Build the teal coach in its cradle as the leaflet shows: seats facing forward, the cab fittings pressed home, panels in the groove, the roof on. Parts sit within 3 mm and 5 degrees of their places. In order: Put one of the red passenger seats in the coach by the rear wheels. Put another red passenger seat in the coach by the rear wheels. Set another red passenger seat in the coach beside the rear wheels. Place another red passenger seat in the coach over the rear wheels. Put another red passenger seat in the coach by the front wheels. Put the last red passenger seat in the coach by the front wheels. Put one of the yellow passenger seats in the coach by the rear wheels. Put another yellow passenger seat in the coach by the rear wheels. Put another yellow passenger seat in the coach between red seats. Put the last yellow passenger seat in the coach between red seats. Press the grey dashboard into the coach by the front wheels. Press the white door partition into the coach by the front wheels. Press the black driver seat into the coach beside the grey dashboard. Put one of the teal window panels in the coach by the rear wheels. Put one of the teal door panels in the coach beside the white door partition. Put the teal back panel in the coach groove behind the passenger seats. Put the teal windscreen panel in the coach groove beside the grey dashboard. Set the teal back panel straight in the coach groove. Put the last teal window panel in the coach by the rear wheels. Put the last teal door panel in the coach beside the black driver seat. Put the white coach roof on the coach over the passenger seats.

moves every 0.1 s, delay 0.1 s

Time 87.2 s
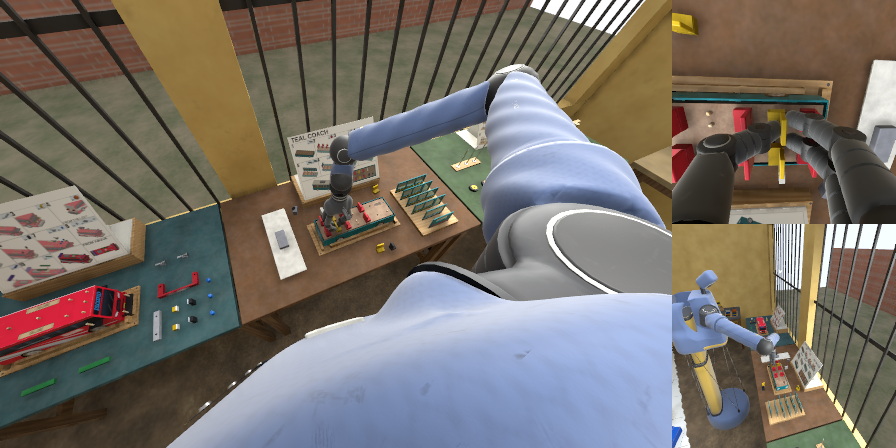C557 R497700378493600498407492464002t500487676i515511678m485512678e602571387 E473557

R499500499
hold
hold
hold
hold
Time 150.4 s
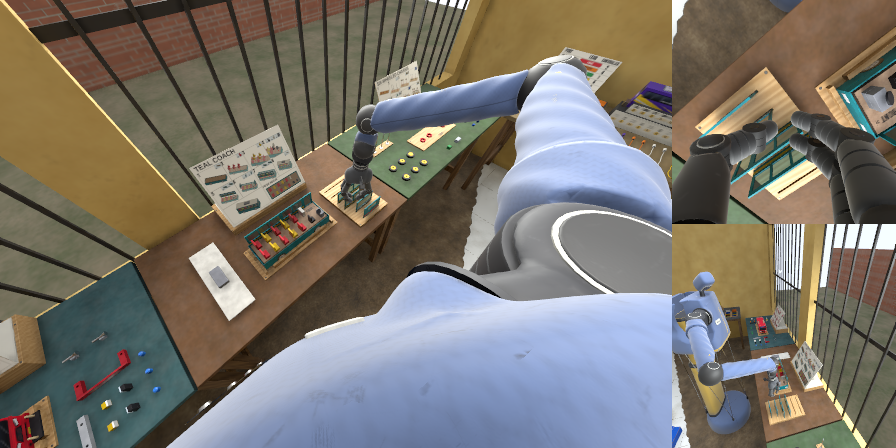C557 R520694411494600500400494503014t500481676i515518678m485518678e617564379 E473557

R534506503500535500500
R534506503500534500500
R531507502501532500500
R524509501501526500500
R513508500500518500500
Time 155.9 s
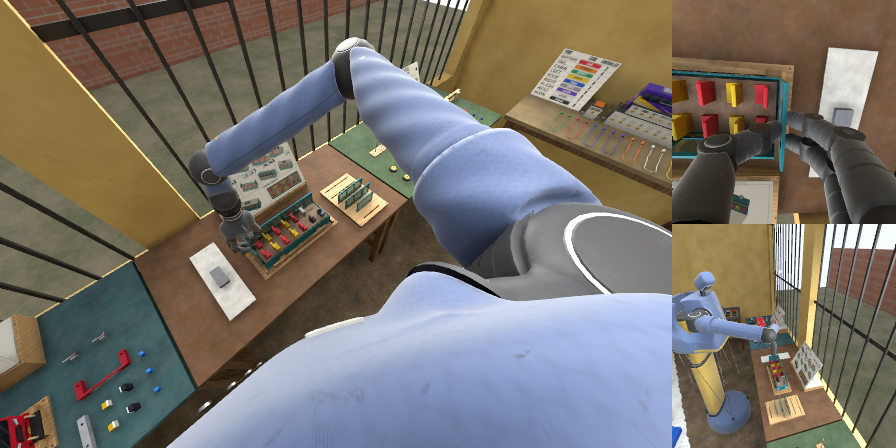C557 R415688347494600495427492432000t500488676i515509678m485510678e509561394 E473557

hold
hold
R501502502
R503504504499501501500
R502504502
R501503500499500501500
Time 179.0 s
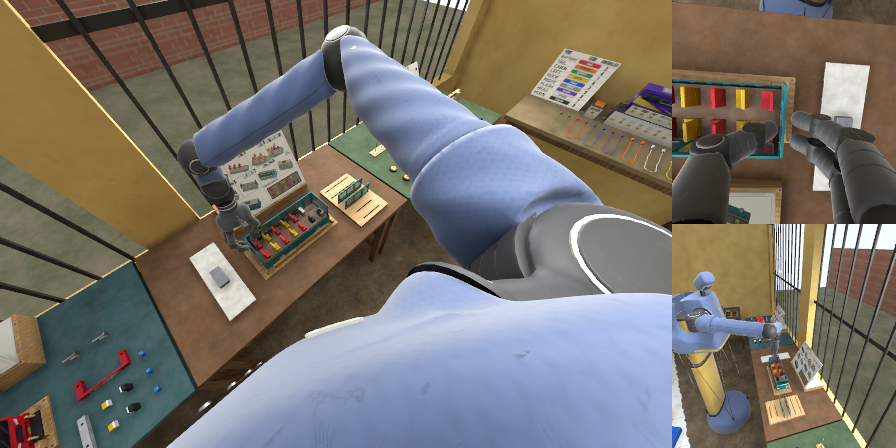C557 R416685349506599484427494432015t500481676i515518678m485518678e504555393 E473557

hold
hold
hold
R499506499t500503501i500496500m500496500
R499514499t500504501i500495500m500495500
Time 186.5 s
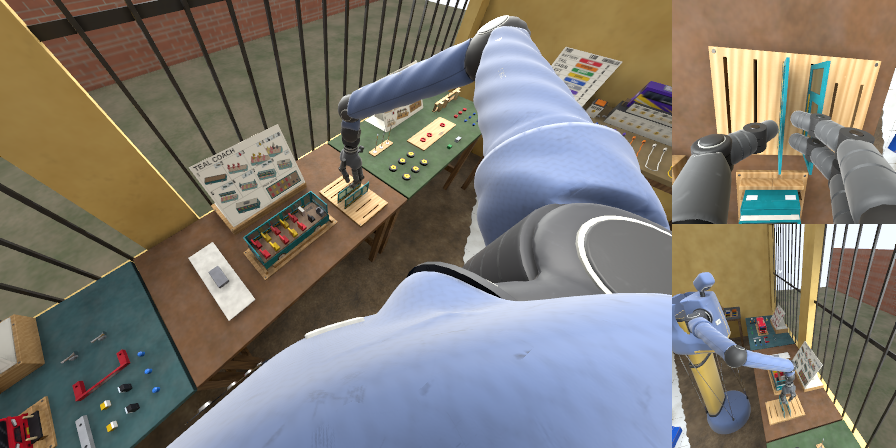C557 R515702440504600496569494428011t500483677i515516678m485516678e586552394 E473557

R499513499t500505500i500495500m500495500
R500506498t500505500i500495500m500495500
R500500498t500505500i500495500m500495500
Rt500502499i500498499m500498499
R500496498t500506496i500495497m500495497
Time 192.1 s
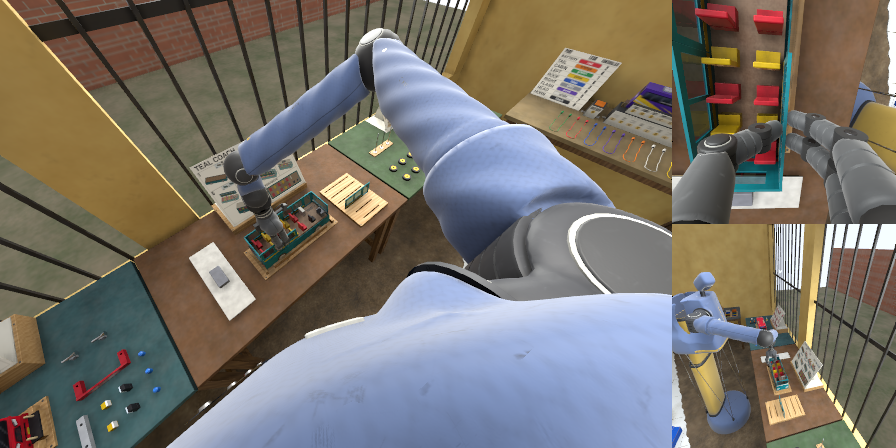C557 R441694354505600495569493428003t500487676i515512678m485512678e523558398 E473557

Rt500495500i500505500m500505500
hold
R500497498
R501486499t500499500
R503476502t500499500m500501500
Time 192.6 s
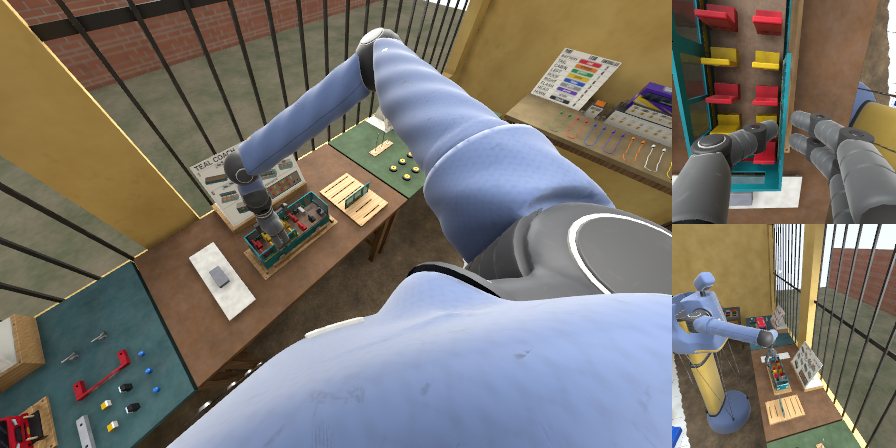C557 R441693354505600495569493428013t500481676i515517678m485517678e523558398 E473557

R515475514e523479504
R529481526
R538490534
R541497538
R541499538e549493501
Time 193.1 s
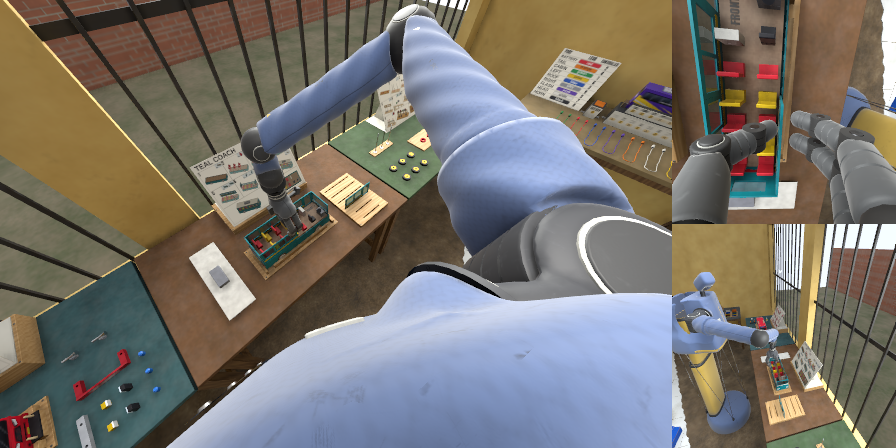C557 R455684367504600495569493428015t500481676i515518678m485518678e539549400 E473557

R540499537e547492499
R539499537e545496497
R541499537e547497496
R541498538e544495494
R541501537e540498493
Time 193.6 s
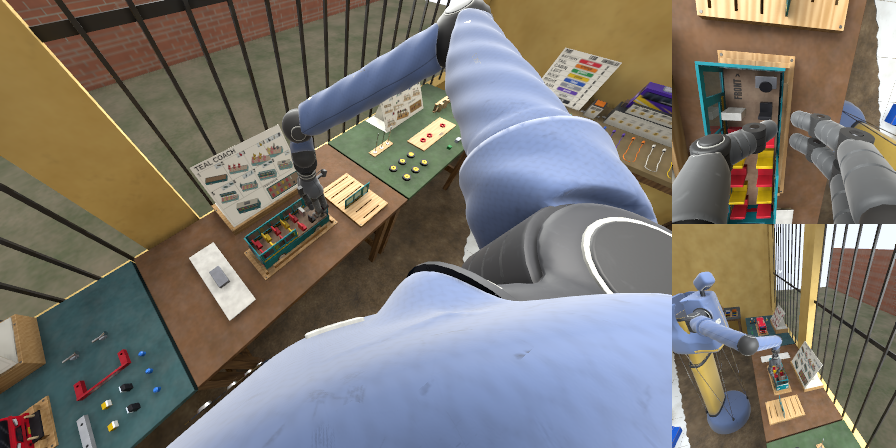C557 R475684386504600495569493428015t500481676i515518678m485518678e565546398 E473557

R541501537e538500493
R540501538e534498492
R539507537501500500500e529501493
R540511536
R538511536
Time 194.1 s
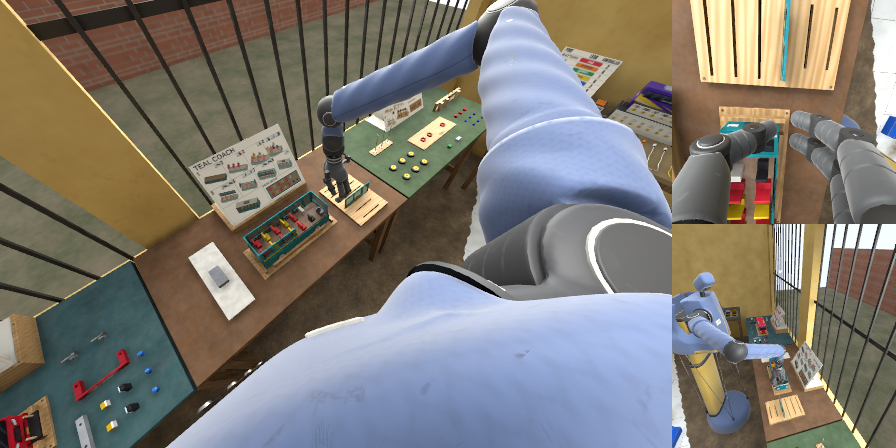C557 R500687410504600495569493428015t500481676i515518678m485518678e585545394 E473557

R540517534
R537516535e515507495
R535516532e511508496
R525515523e510517497
R515514514
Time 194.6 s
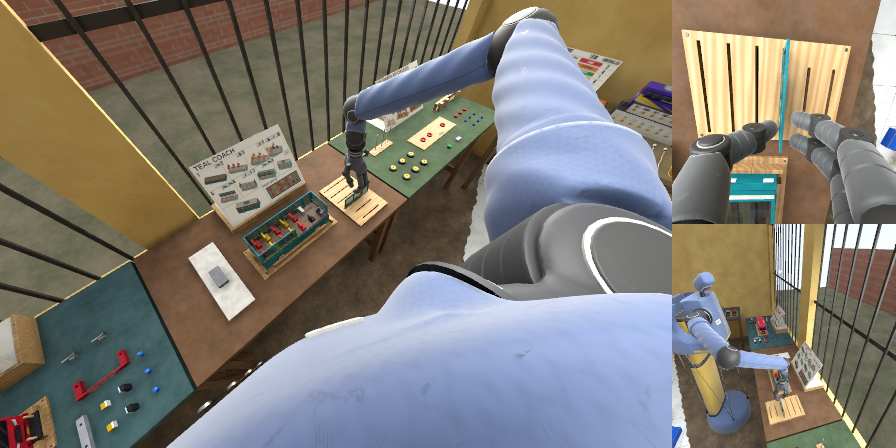C557 R521697429504600495569493428015t500481676i515518678m485518678e595548390 E473557

R507509505
hold
Re502509499
hold
hold
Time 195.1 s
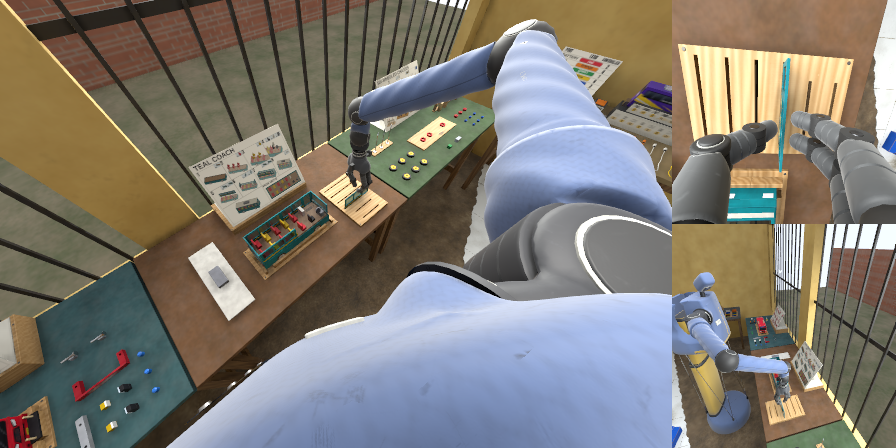C557 R523700432504600495569494428015t500481676i515518678m485518678e598553390 E473557

R500506498t500504500i500496500m500496500
R500513497t500505500i500495500m500495500
R500515497t500505500i500495500m500495500
R499513498t500505500i500495500m500495500
R500506498t500505500i500495500m500495500
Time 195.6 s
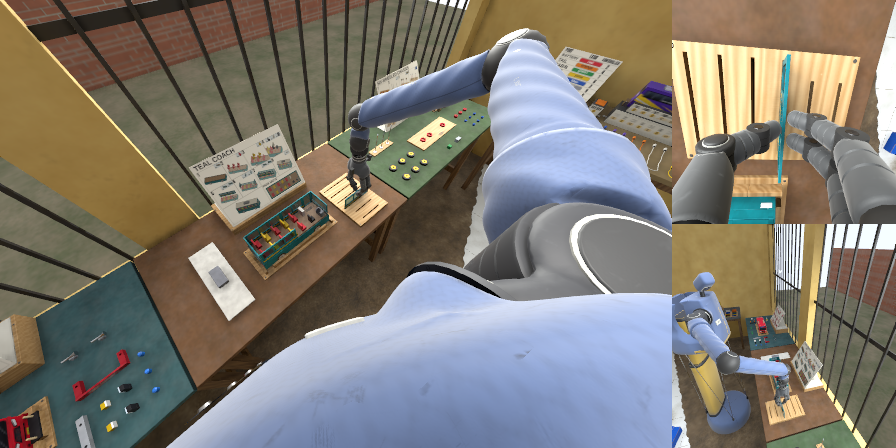C557 R524705431504600495569494428006t500485676i515513678m485514678e597556390 E473557

R500500498t500505500i500495500m500495500
Rt500502499i500498499m500498499
R500497498t500506497i500495497m500495497
R499486498t500510495i500492496m500492496
R498473498t500511494i500491496
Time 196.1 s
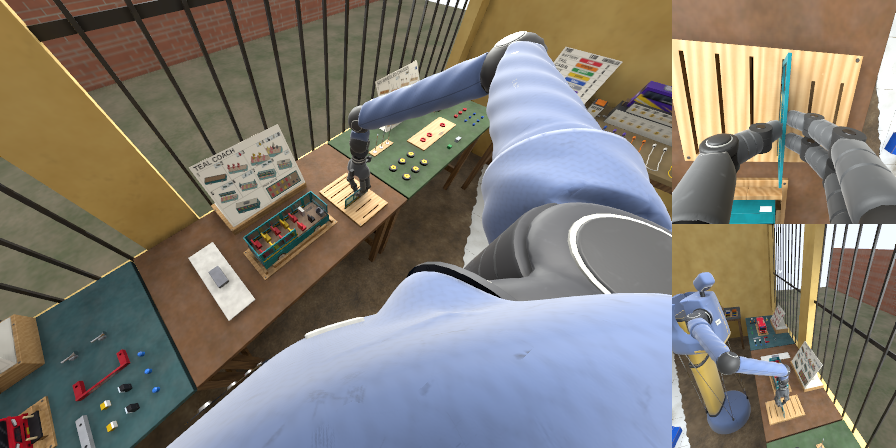C557 R524706431504600496569494428000t500488677i515511678m485510678e596557390 E473557

R493461493500501500500t500511495i500491496m500492497e505482499
R487454487e504479499
R482452481m500491497e502480499
R476452476e499481500
R474455473499501500500e495484501
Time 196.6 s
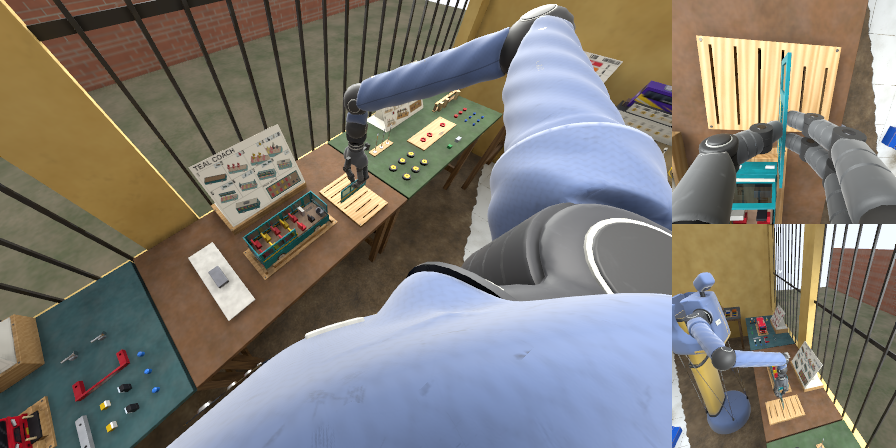C557 R517683425504600496568495427000t500489676i515510678m485510678e600546388 E473557

R471456472e490482503
R468465468e485485505
R464473463e478490507
R461483460499501499500e475496509
R459490460e471499510
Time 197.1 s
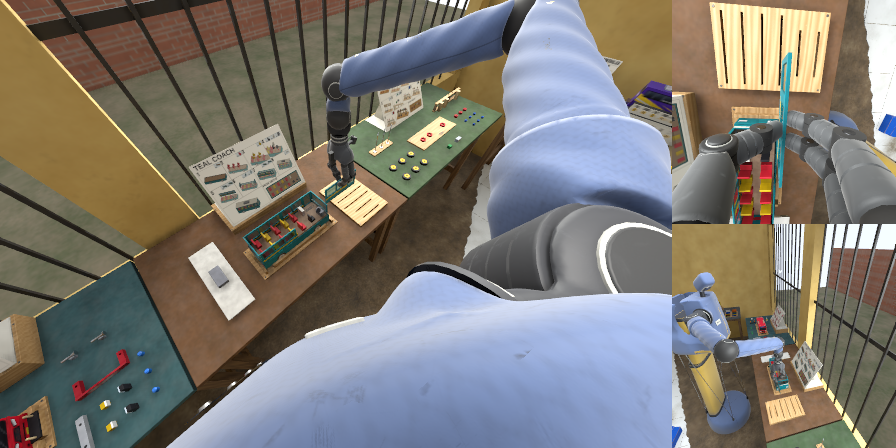C557 R500665408504600496567495426000t500489676i515510678m485510678e595537390 E473557

R458497458e467502511
R459498459e466503511
R462503462499501500500e466505510
R467512465e466510508
R478521476
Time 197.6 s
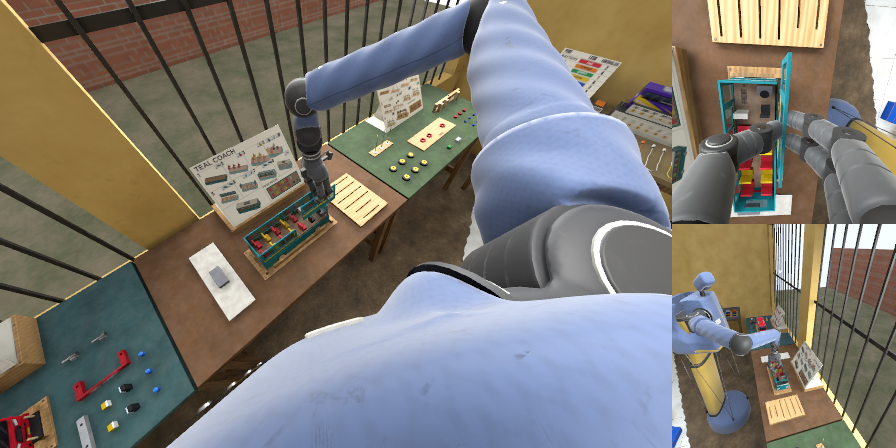C557 R478666387504600495566494425000t500489676i515510678m485510678e576538396 E473557

R490528489500500501500
R498533496
R500532498
R500528499
R500522498e497513501
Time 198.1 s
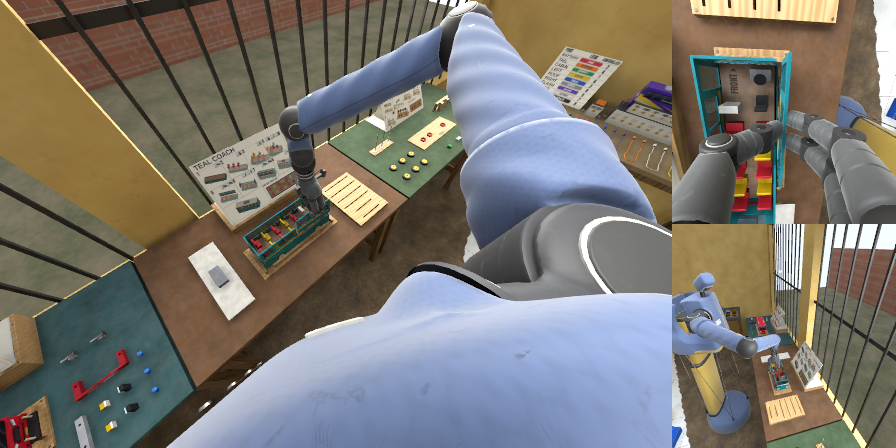C557 R474682382504600495566493425000t500489676i515510678m485510678e567548398 E473557

R499512499
hold
hold
hold
hold
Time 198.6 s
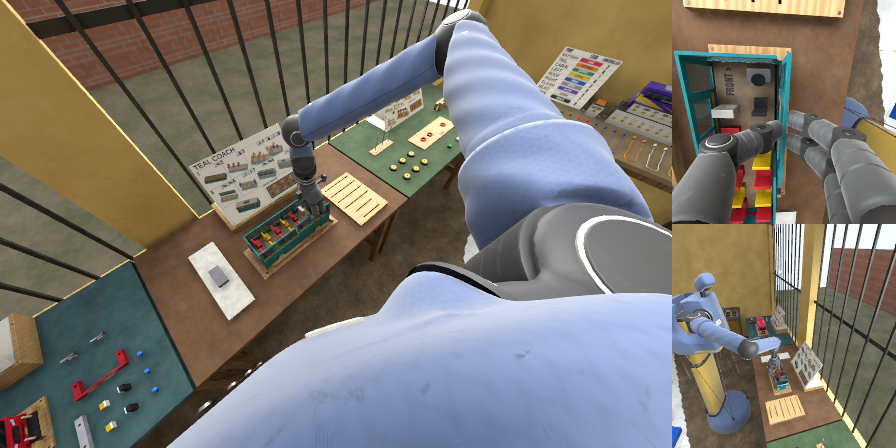C557 R474686382504600495566494425000t500489676i515510678m485510678e566551398 E473557

hold
hold
R500498498
hold
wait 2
R497500501499501499500
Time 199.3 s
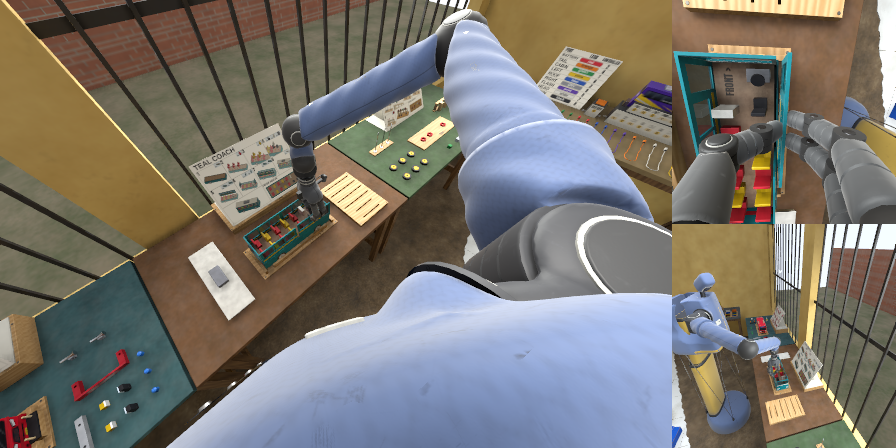C557 R474686382503600495566494425000t500489676i515510678m485510678e566551398 E473557

R495502503497502499500
R494501500498501499500
R495499497e494499500
R495498498500497500500e493498501
R496498501500495500500
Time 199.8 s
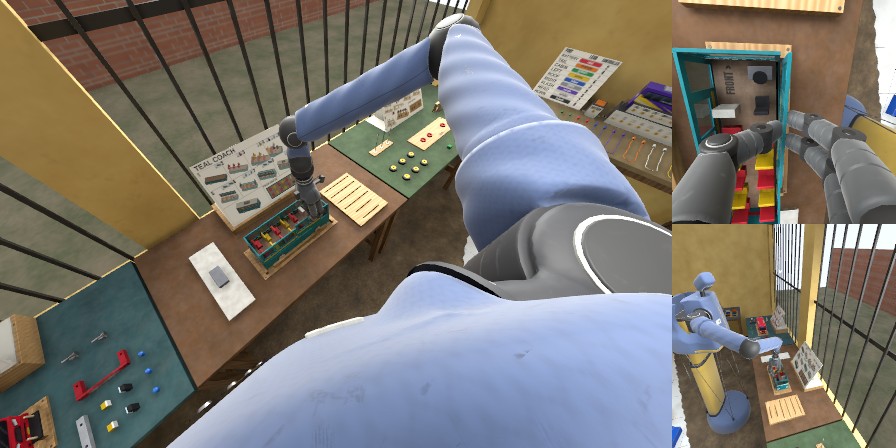C557 R472689383505600492565491425000t500489676i515510678m485510678e563553398 E473557

R499500500500496500500
hold
R500500500
R500502499
R499504498
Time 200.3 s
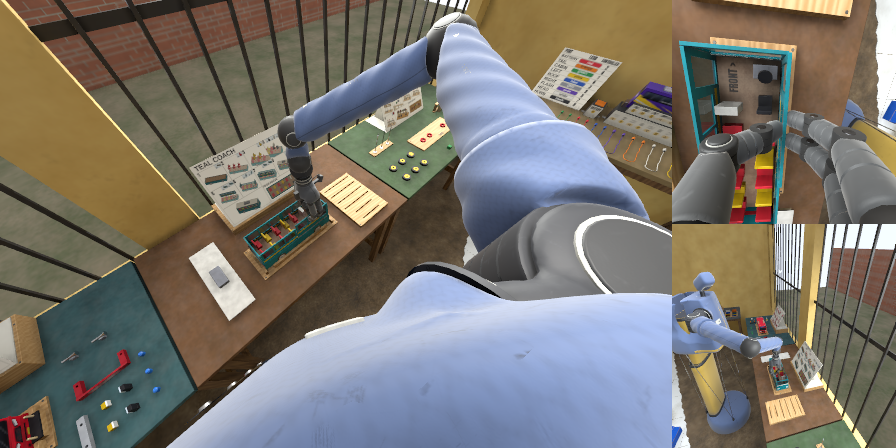C557 R472689384505600492569491428000t500489676i515510678m485510678e562552399 E473557

R499505499
R500503499
R500500498
hold
hold
R500504498t500508497i500494498m500493497
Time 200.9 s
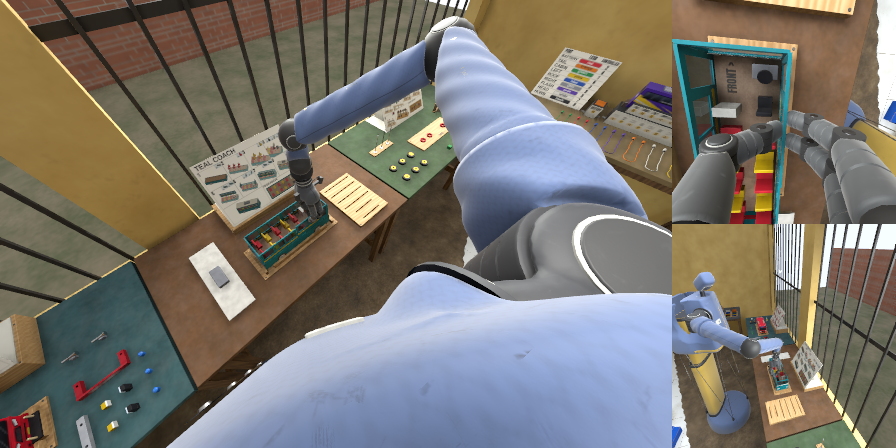C557 R472691384505600492569491428000t500489676i515510678m485510678e561553399 E473557

R500509499t500503499i500498499m500498499
R499507499t500499500i500501500m500501500
Rt500498500i500502500m500502500
Rt500497500i500503500m500503500
Rt500496500i500504500m500504500
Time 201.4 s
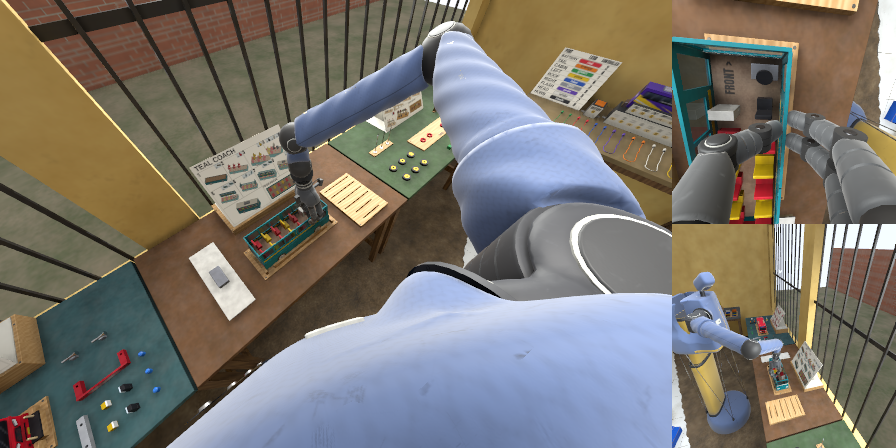C557 R472694384505600492569491428002t500487676i515512678m485512678e561555399 E473557

Rt500495500i500505500m500505500
hold
hold
hold
R500496498t500496500i500504500m500504500
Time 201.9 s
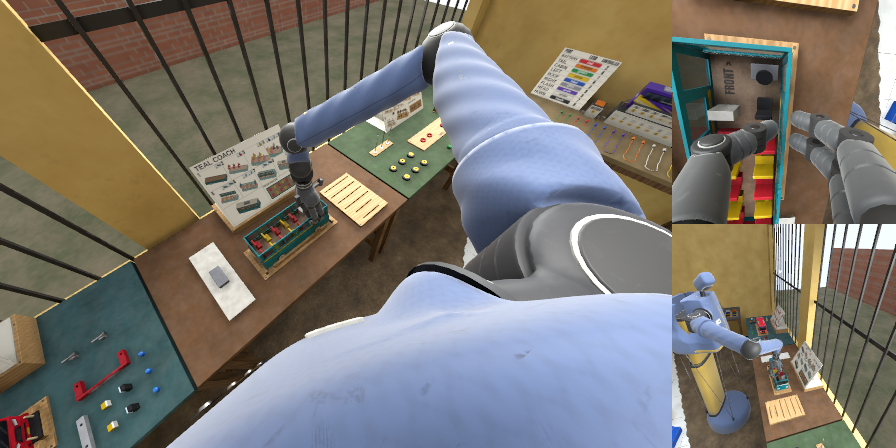C557 R472694384505600492569491428013t500481677i515517678m485517678e561555399 E473557

R499485498t500488500i500512500m500513500
R494474496501502500500t500480500i500520500m500520500
R479475487501510500500t500483500i500518500m500518500
R464482477500517500500
R454490472500520500500t500496500e462503502
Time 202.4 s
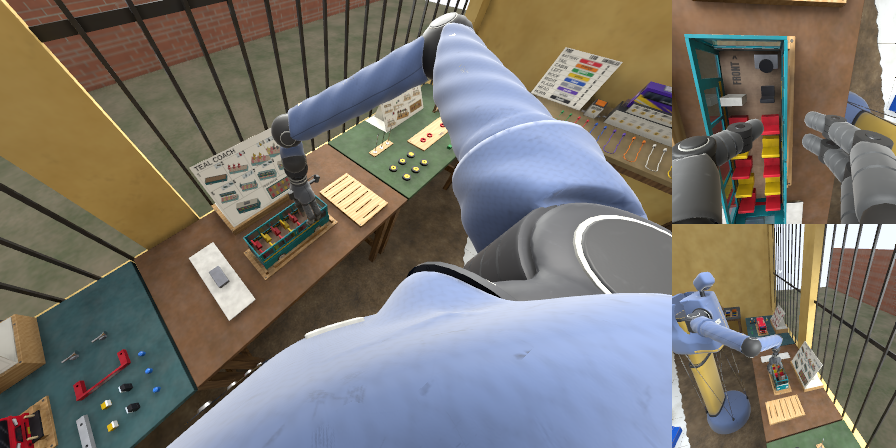C557 R465685380504600493561492421053t500462677i515537678m485537678e559552399 E473557

R450496471501521500500e455505501
R448499469501522500500
R449500468501522500500
R451498470501521501500
R450499469501521501500e454514493
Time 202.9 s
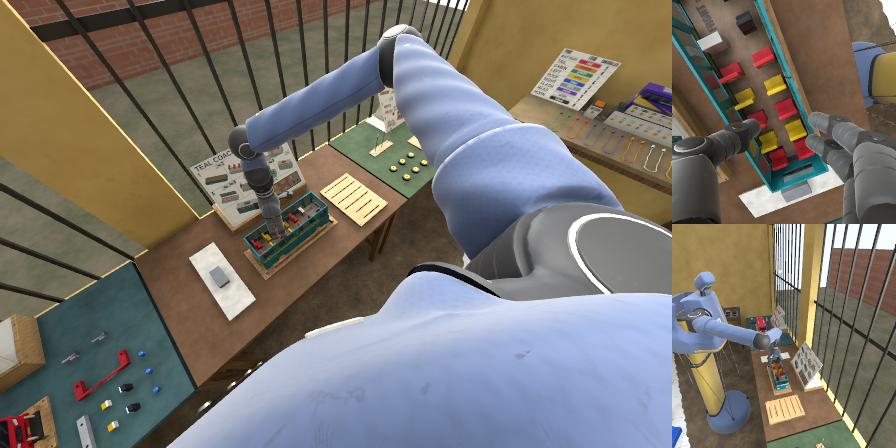C557 R438684364501600493524493403057t500459677i515539678m485539678e535557399 E473557

R449499470501521500500e451510491
R448498470502521500500
R450500469502521500500e449506486
R449502468501522501500e445496483
R451509471501521501500e449504481
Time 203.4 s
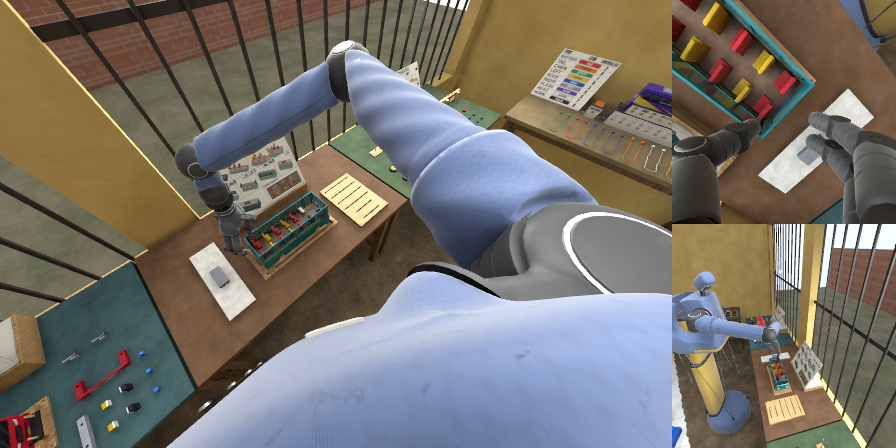C557 R410685348499600495483495402058t500459677i515539678m485540678e506562393 E473557

R454518472501521500500e455522479
R459528475501521500500e461532478
R463535477501521501500e466536477
R466540479501521501500e468538475
R469540481501520500500
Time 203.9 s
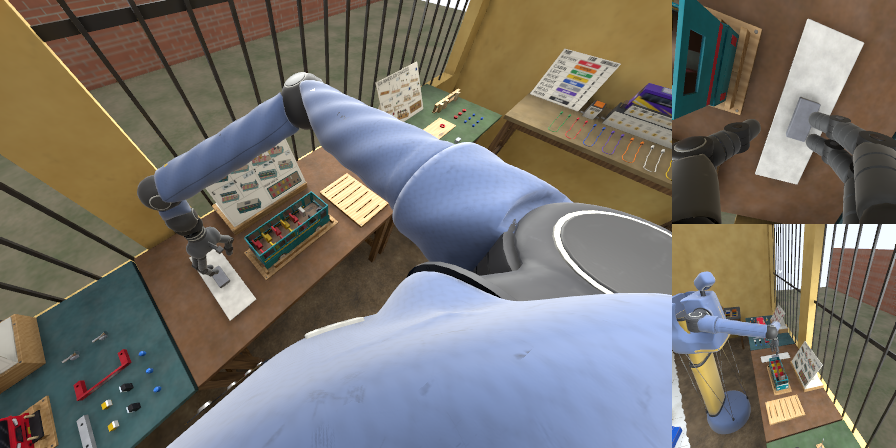C557 R386699335499600496444496417058t500459677i515539678m485540678e481573381 E473557

R478534486502516500500
R487525491502511501500
R495513496501506501500
R500503499
R501499500500500501500
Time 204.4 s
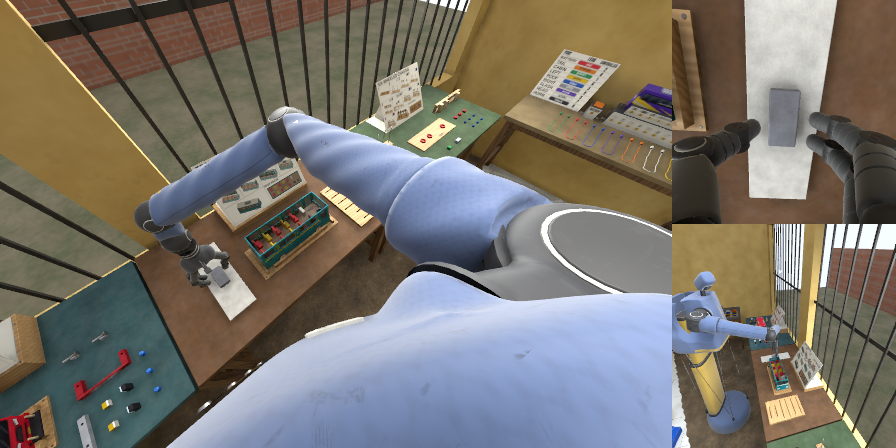C557 R378713330499600498427498432058t500459677i515539678m485540678e470587371 E473557

hold
R500501499t500504500i500496500m500495500
R500509498t500505500i500495500
R499516497t500505500i500495500m500494500
R499518498t500505500i500495500m500494500
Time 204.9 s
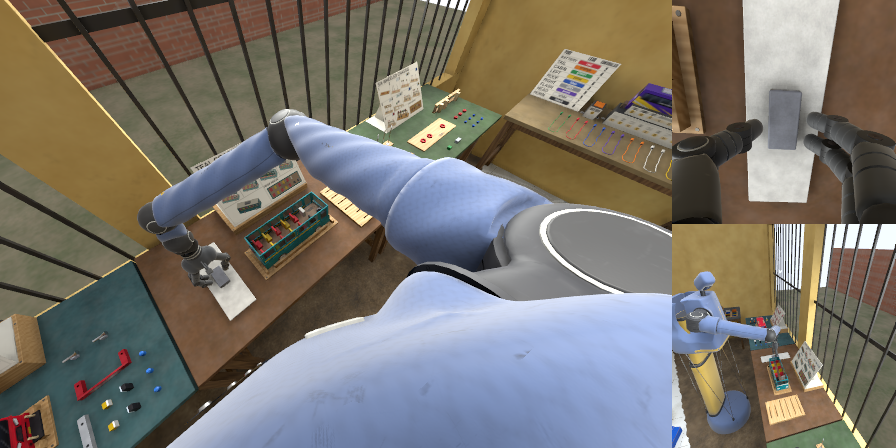C557 R378715330498600498427497431052t500462677i515537678m485536678e470588371 E473557

R499516499t500505500i500495500m500494500
R500509499t500505500i500495500m500494500
Rt500500499i500495500m500494500
R501502498t500499500i500499500m500499500
Rt500508498i500495499m500494498
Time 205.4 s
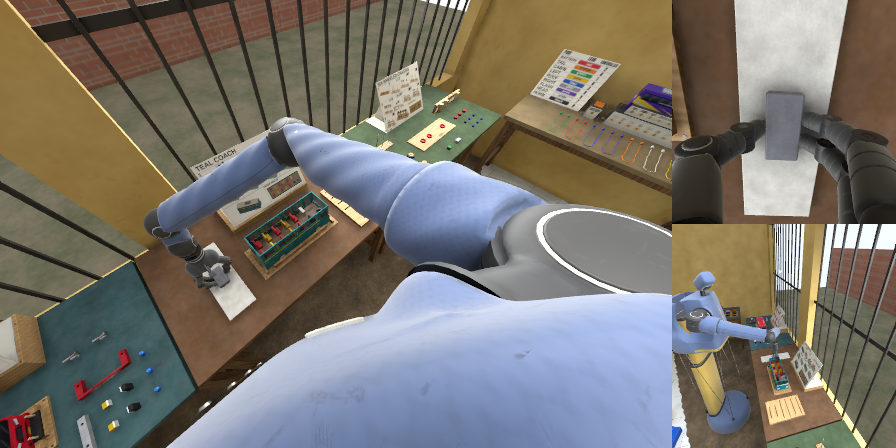C557 R377721330498600498427498431041t500466676i515530678m485530679e470592369 E473557

Rt500517496i500490497m500489496
Rt500523493i500485495m500484495
Rm500483495
R500499498i500485496
R500488498e502492504
R500474498e502484507
R500462499e502478509
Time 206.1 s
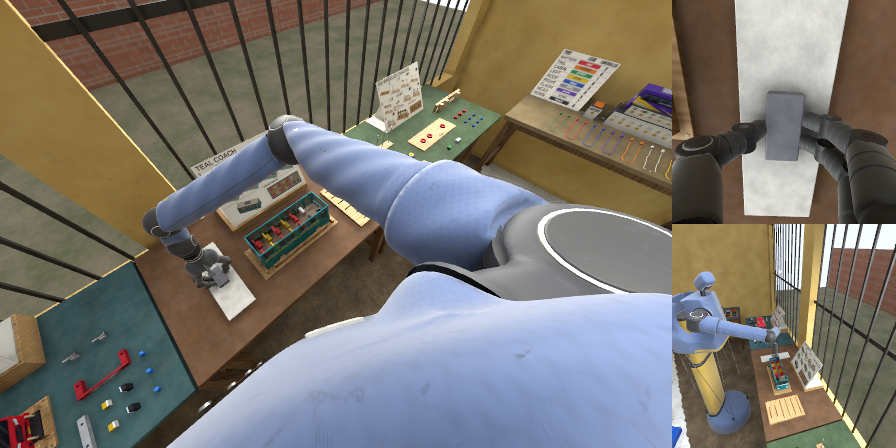C557 R378718329498600498427498431038t500469676i515529678m485529678e470591370 E473557

R500457499
R500455499
R500456499e497464507
R500455500e494453506
R502456501500499499500e501461507
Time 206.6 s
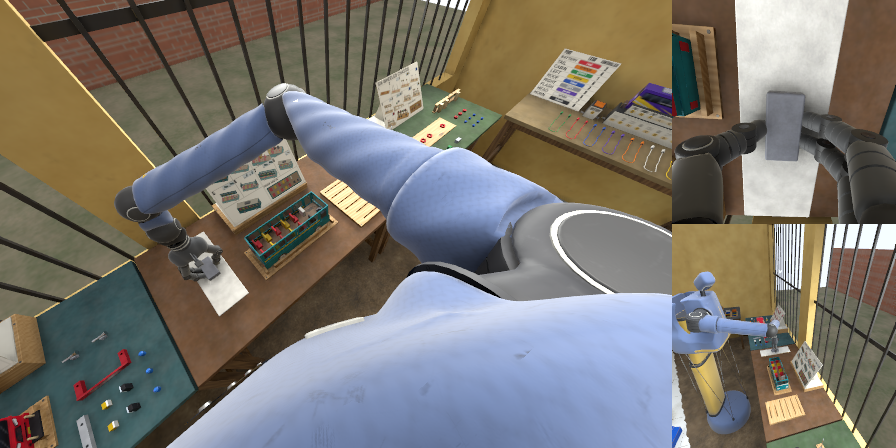C557 R378695329498600498427497431038t500469676i515529678m485529678e471575375 E473557

R513463508500491499500e513472512
R524473517500482499500e523475517
R533485523500477499500e529480519
R538494526500476500500e534485520
R539497527499476500500e537486520
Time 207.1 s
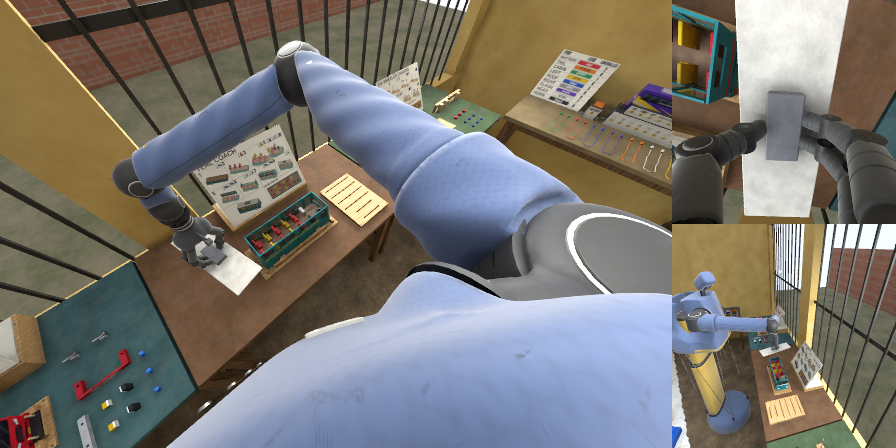C557 R389681338498600499449498414038t500469676i515529678m485529678e479559382 E473557

R539498527499476499500e537487518
R538498526500476499500e534488516
R538497526500476499500e535485515
R538498526500476499500e537490514
R539498527500475500500e542496513
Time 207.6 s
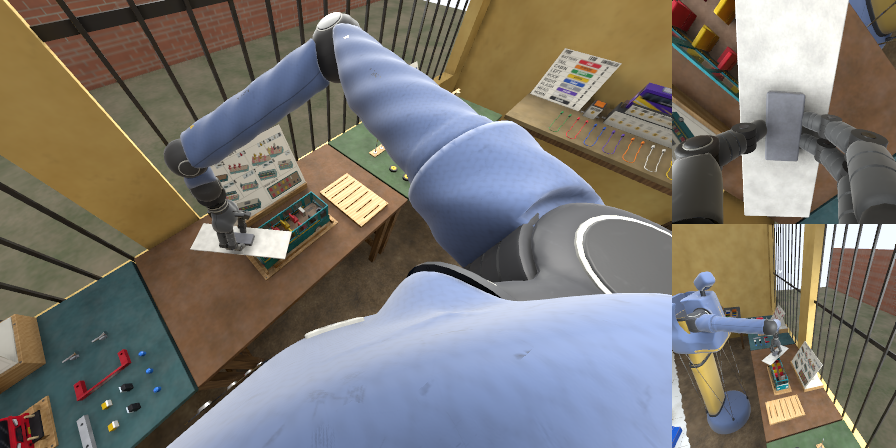C557 R411681353499600498494498400038t500469676i515529678m485529678e500550392 E473557

R538498526500476500500
R538498527500476499500
R538498526500476499500
R538497526500476500500
R538498525500477500500
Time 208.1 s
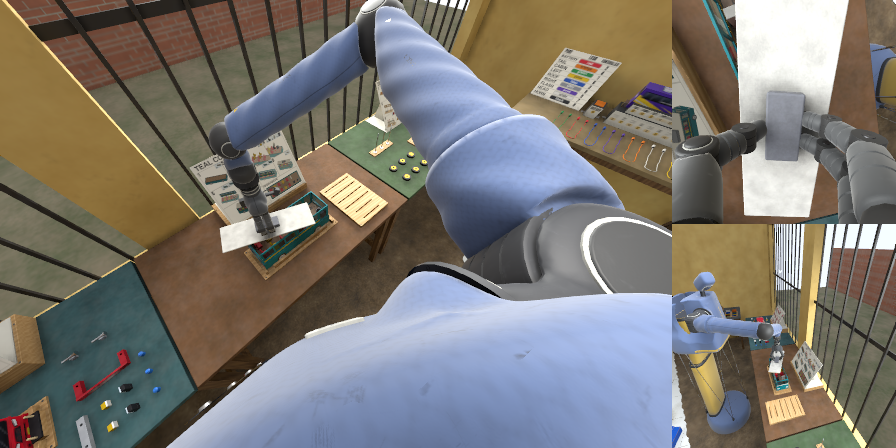C557 R432680368500600497540498409038t500469676i515529678m485529678e522545397 E473557

R536499524500478499500e531490503
R527503518500482499500e522492502
R516506511500487500500
R507504504501494500500
R502500500501498499500
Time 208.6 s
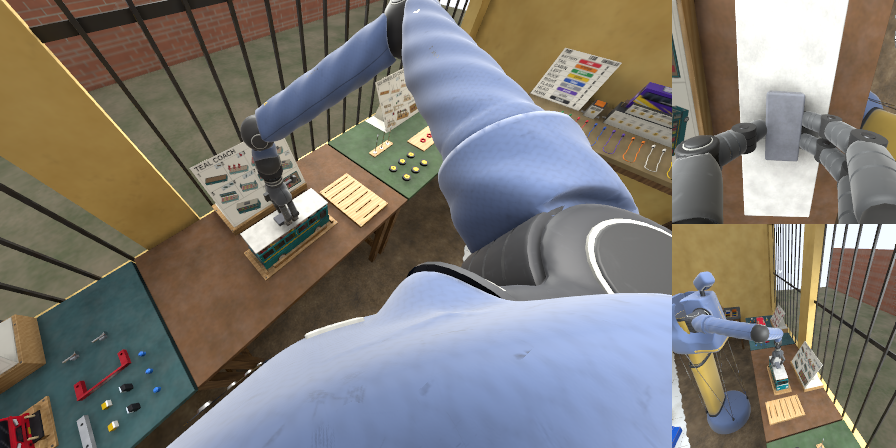C557 R447683379501600497568498427038t500469676i515529678m485529678e537541399 E473557

hold
hold
R499501498
R499504497
R499505497
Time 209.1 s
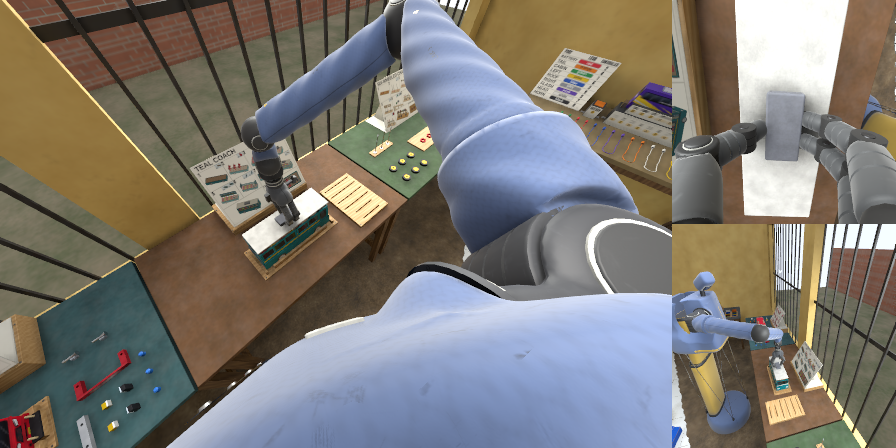C557 R447684378501600498569497428038t500469676i515529678m485529678e537541399 E473557

R499505499
R499506499
R499505499
R499502499501500501500
hold
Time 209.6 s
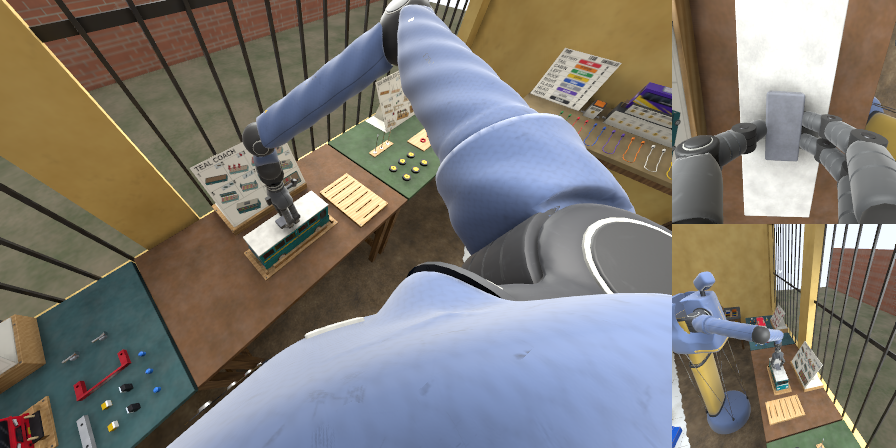C557 R447688378501600498569498427038t500469676i515530678m485529678e535544399 E473557

hold
hold
hold
R500500498t500515496i500488497m500487497
Rt500505499i500496499m500496499
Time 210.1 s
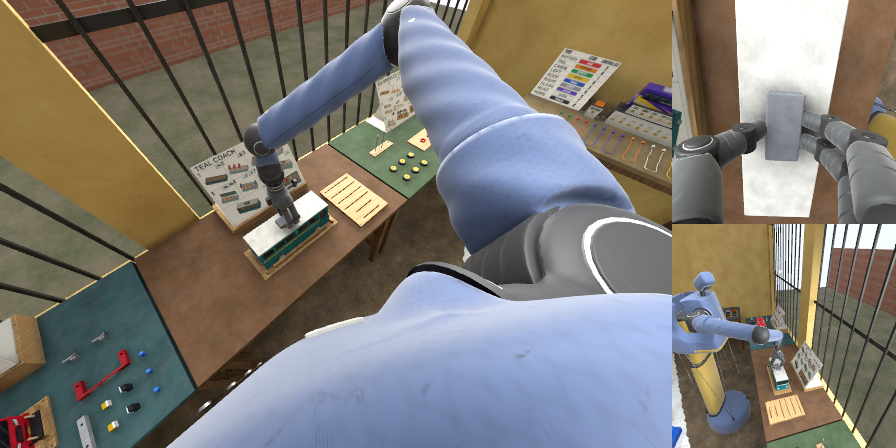C557 R447688378501600498569498428038t500469676i515530678m485529678e536545399 E473557

Rt500499500i500501500m500501500
Rt500498500i500502500m500502500
Rt500497500i500503500m500503500
Rt500496500i500504500m500504500
Rt500492500i500507500m500509500
Rt500492501m500509500
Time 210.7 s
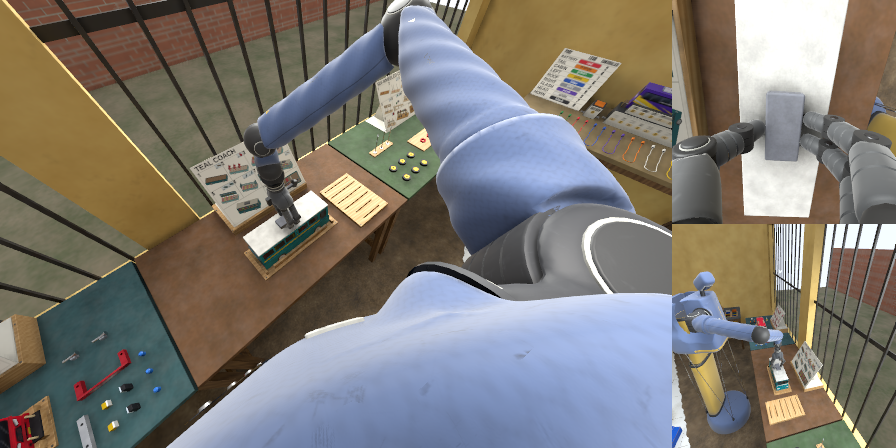C557 R447688378500600499569499428046t500465676i515534678m485533678e536545399 E473557

Rt500492501m500508500
Ri500502500m500505500
R499497499t500496500m500499500
R499485499
R500471499t500493500i500508500m500505500
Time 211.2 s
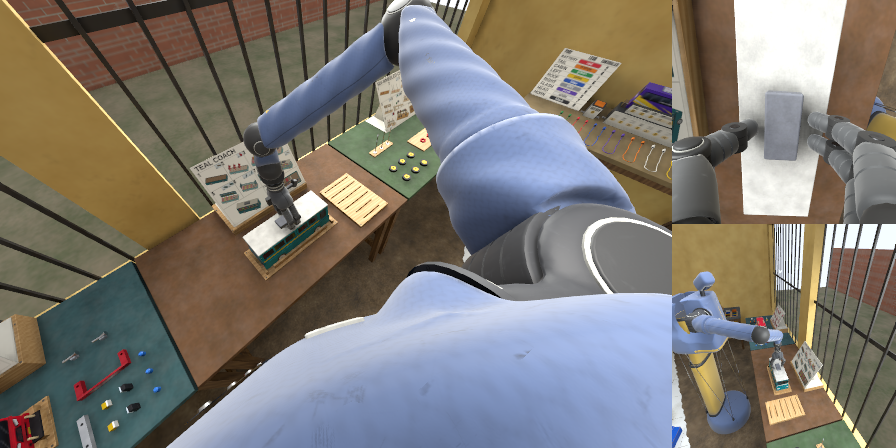C557 R447688378500600499569499428061t500457677i515539678m485541678e536545399 E473557

R500460498t500492500i500512500m500510500e508474499
R500456497e507471498
R499453498e507471497
R499457498t500499500e508475497
R499465499e506480497
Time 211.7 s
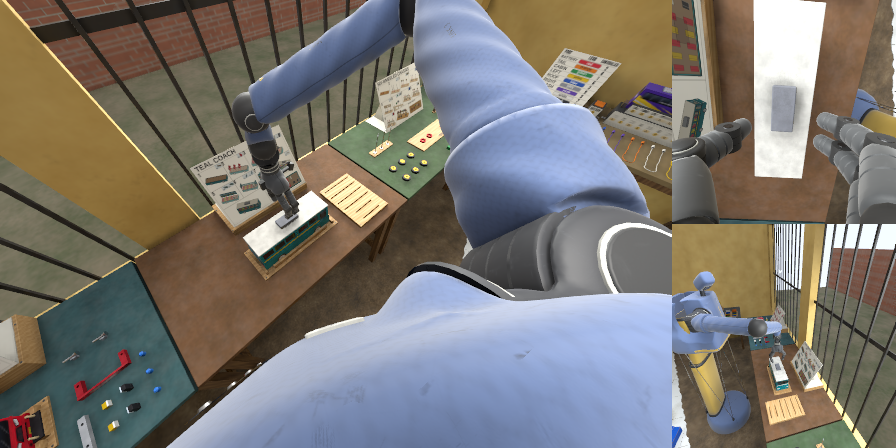C557 R447665378500600499569499427079t500448677i515550678m485550678e540531399 E473557

R499474499m500501500
R499487499
R500496499
hold
hold
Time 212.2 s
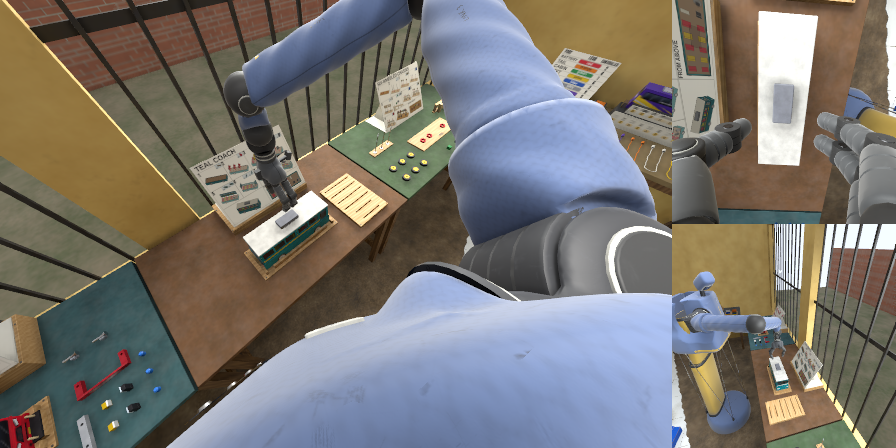C557 R447656378501600499569499428080t500448677i515550678m485550678e542524397 E473557

hold
hold
R499498498
hold
hold
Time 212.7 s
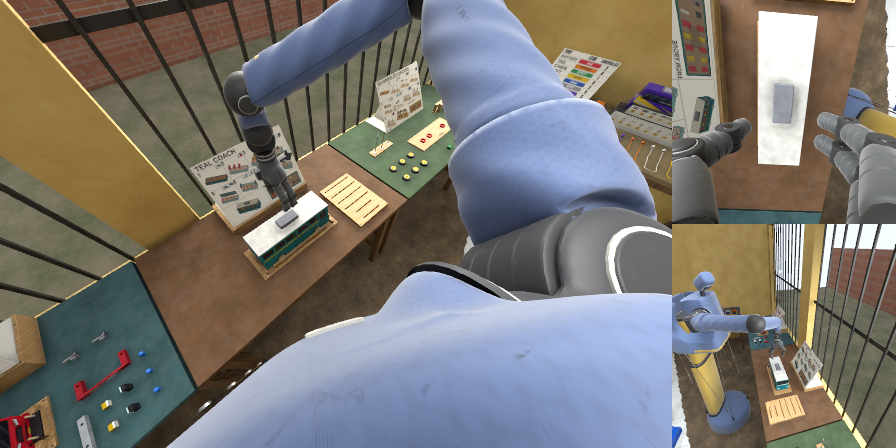C557 R447656378501600498569498428080t500448677i515550678m485550678e542524397 E473557

hold
hold
hold
hold
hold
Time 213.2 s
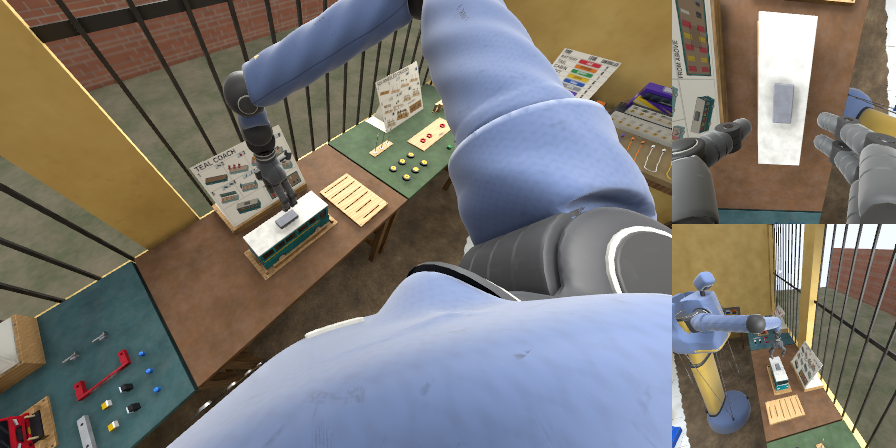C557 R447656378501600498569498428080t500448677i515550678m485550678e542523397 E473557

done
